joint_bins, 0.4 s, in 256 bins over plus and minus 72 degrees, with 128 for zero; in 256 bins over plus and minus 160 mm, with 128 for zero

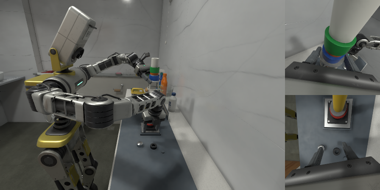R joints 94 33 -99 80 -72 76 -61, 507 -121 106, -6 25 -97, 97 26 0, 62. L joints 113 41 -93 107 -100 43 35, 528 21 341, 62 -60 -51, -70 -72 -1, 71. Torso joints 475. Base. Camera 414 -752 539, 6 93 -35, 100 -5 4

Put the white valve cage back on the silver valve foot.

130 125 124 125 119 135 106 144 126 125 126 131 119 127 137 141 128 128 128 128
